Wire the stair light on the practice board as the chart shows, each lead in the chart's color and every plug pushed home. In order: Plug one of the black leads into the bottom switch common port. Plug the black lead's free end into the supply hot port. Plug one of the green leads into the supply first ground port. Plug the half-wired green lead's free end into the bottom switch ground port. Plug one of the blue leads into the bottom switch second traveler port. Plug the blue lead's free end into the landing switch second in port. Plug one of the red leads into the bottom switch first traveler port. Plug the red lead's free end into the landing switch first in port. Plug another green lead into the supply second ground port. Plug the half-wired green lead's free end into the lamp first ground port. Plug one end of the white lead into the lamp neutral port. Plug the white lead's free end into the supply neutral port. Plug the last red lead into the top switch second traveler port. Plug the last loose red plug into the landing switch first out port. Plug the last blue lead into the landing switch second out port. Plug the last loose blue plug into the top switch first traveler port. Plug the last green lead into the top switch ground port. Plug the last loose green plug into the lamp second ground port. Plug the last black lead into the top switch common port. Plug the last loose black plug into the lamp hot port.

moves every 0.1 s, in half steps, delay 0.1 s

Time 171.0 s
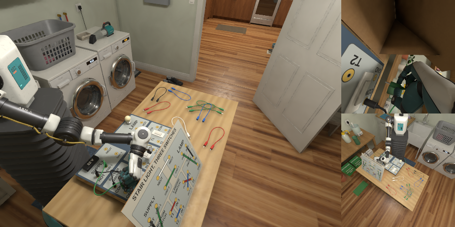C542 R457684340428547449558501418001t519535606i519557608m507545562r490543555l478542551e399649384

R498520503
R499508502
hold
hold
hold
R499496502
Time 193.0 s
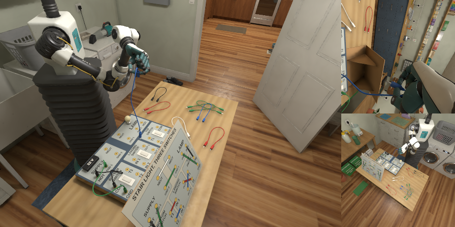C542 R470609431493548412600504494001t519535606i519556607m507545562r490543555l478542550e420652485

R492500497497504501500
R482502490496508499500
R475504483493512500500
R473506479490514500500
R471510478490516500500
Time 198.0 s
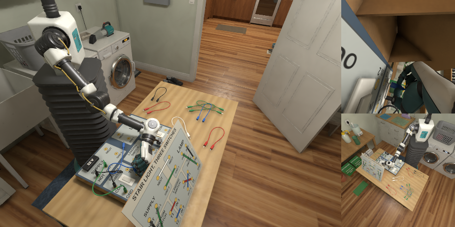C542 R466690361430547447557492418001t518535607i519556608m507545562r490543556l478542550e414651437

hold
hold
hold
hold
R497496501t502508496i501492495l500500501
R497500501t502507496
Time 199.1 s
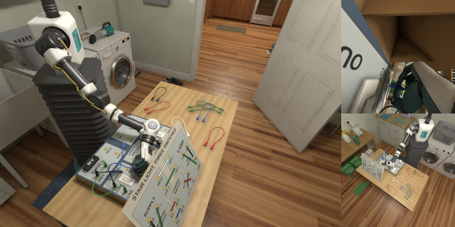C542 R466691360430547447557492418001t519534607i519556608m507545562r490543556l478542551e415651437

Rt501509496i501492495
R498498503501500498500t501511495i501490494
R499496504503500495500t502512494i502489493
R502498504506500492500t502513493
R502498504507500490500t502515493i503487492
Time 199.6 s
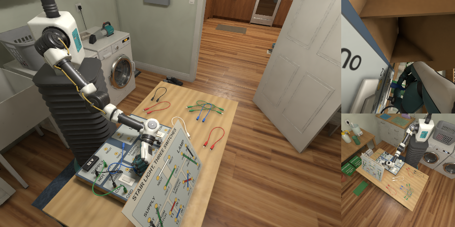C542 R467692361431550448557492418001t518534607i519556607m507545562r490543556l478542551e414651437

R502498504t502513494i502488493
R501498503502500497500t503515493i503487492
Rt503514492i502486491
hold
hold
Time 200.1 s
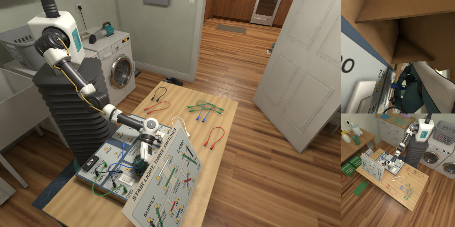C542 R467692361433554449556493418001t517535607i519556608m507545562r490543556l478542551e413652436

hold
R501502506t503517490i503485489m500500501
R503508507t504520488i504482487
R503512507i504481486
R501514506
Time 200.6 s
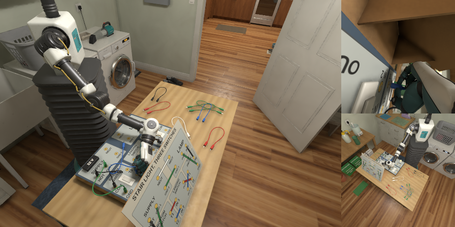C542 R467693361433554449556493418001t517535607i519556608m507545563r490543556l478542551e414652437

R499514504
R498518506
R498522506
R498524506
Rt504520488i504481487
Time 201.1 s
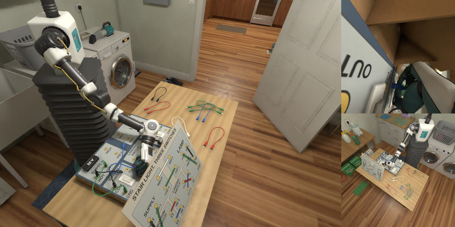C542 R467695362433554449556492418001t516535606i518557608m507545563r490543556l478542551e415651437

R498516506
hold
hold
hold
R497504505
R497496505
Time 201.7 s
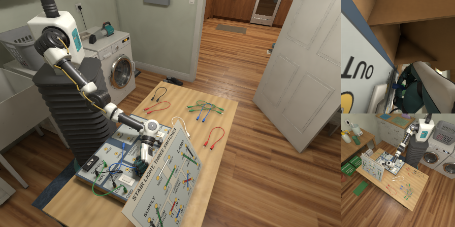C542 R468696362434555449556492418000t514536606i518557608m507545563r490543556l478542551e415651438

R497492505
R498490506
hold
hold
Rt503515491i503485490
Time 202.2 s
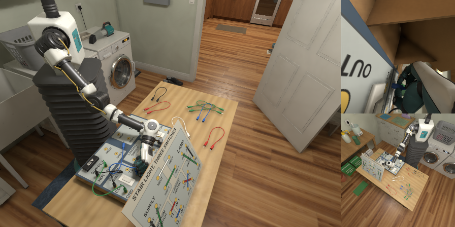C542 R468695362433554449556493418000t516536606i519557609m507545563r490543556l478542551e414652437

Rt501505497i501494497
R498492503t500499500i500501500
Rt500496500i500503500
Rt500495500i500505499
Rt500493502i499507499m500499505r500498504l501498503
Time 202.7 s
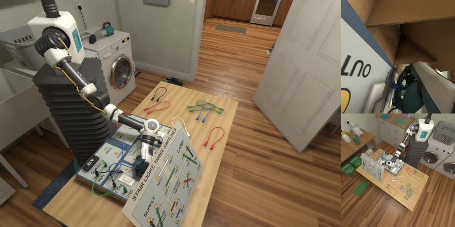C542 R468695362433554449556493418004t516533606i518560609m507545563r490543556l478542551e414652437

Rt501497500i499506499m500500506r500499503l500499503
Ri499502500m500500506r500498507l500499504
Rm500500506r500499504l500499502
Ri500499500r500500504l501498504
Rt501500500m500499503r500500502l501499504
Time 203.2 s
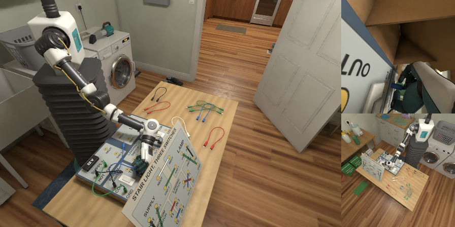C542 R468695362433554449556493418011t517529606i517565608m507544572r490541562l478540555e414652437

Rr500500502
R499494504m499499501r500500502
R506488509r500499501l500500501
R514480515m500500501r500499501
R522464520
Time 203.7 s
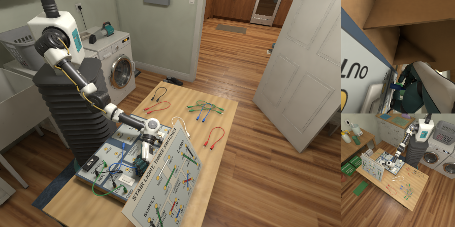C542 R469694363433554449556493418010t518529606i518565608m506543574r490541565l479539559e415651438

R525446524
R520430524501500498500
R513422521506500499500
R506426526516498494500
R504440537527494489500
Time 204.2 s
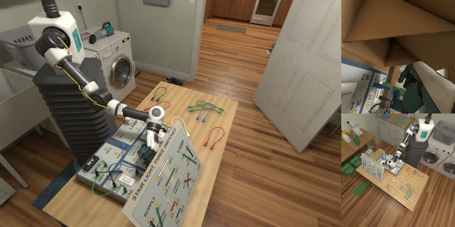C542 R475678368434557451557495418010t518529606i518565608m506543574r490540566l478539560e417649439

R510456553537484484500
R518468566544476479500
R526470576545468477500
R531468582541462475500
R531466589539458476500
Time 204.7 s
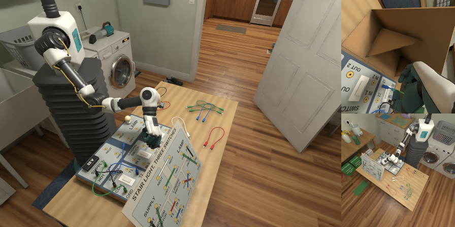C542 R480670385455582464573511433010t518529606i518565608m506543574r490540566l478539560e411652435

R524468592536456479500
R514474597536452483500
R501482598534452489500
R482492597536452498500
R468504589535454505500
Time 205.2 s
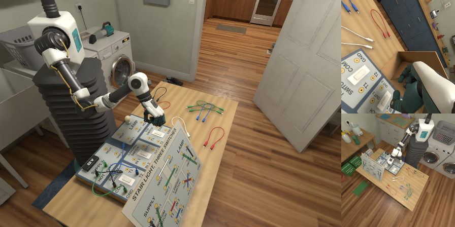C542 R485664411480596479596514475010t518529606i518565608m506543574r490540566l478539560e404655430

R463512572529462510500
R469512552521474512500
R482508529513486509500
hold
hold
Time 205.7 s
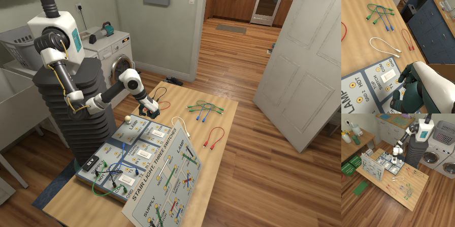C542 R477667425476597492597524504010t518529606i518565608m506543574r490540566l478539560e397655423

hold
hold
hold
R501498503
hold
R501498503
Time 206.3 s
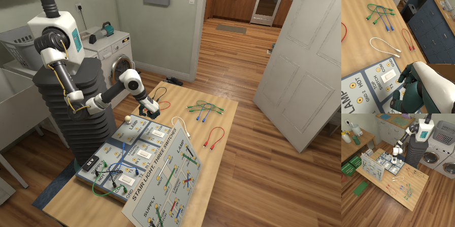C542 R478667425476597493597524504010t518529606i518565608m506543574r490540566l478539560e398654423

hold
hold
B499500499
B495498490
B486496473
B477494456
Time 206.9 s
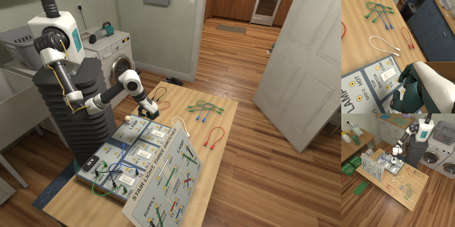C542 R475667422475597493597525502010t518529606i518565608m506543574r490540566l478539560e396654423

B470492446
B468491442
B470492444
B476494454
R513500509500500500500 B484496470
